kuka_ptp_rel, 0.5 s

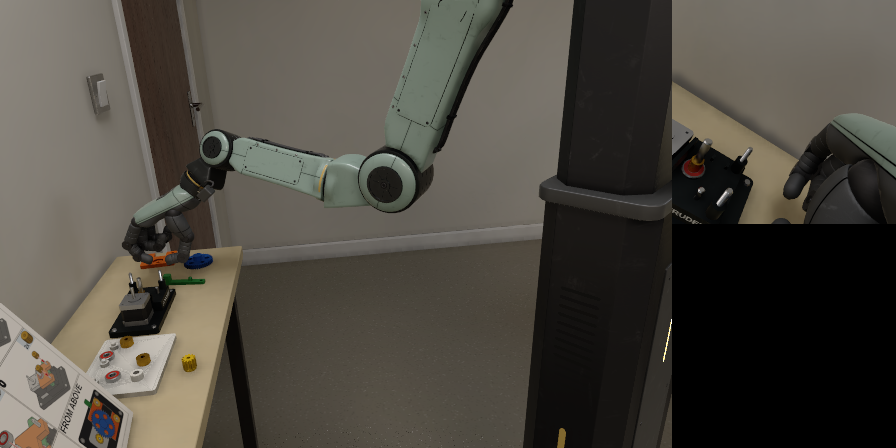R joints -20 14 86 23 -62 -30, 612 292 892, 5 12 -99, 68 72 13, 11, tips 23 35 128, 23 77 131, 8 52 89, -13 48 79. Torso joints 750. Base. Camera -307 644 1313, 69 -62 -36, -68 -73 -6

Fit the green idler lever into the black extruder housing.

PTP_REL {A1 1.82, A2 2.81, A3 -6.60, A4 0.55, A5 -0.58, A6 2.48}
GRIP(10.7)
